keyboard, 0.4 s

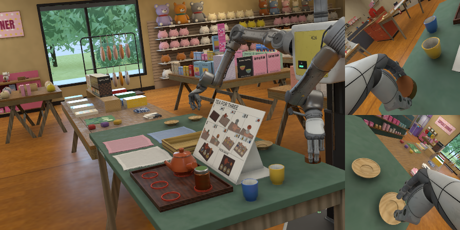R 97 501 2424, -2 100 2, -71 -3 71, 28, tips 14 21 134, 25 61 136, 7 68 135, -11 66 131. L 488 521 1352, 0 100 -1, 23 1 97, 51, tips 13 -15 134, 26 -82 135, 7 -83 135, -11 -47 60. Base. Camera 593, -2 21 98, 99 11 0

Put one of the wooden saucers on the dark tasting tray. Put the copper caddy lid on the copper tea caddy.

R> x16 thumb 1 7 1 index 0 -4 0 middle 0 -6 0 ring 0 -6 0 L> x15
